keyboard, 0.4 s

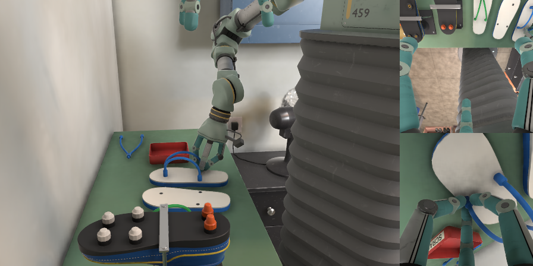R 8 446 891, -30 95 -11, -89 -32 -32, 7, tips 0 -9 144, 12 7 146, -10 7 146. L 22 16 530, 0 100 0, -59 0 81, 142, tips 0 82 147, 71 -41 147, -71 -41 147. Base. Camera 1257, 0 36 93, 100 0 0

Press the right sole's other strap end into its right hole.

R> d14 r17 w5 z8 thumb 0 -7 2 index 8 5 3 middle -8 5 3
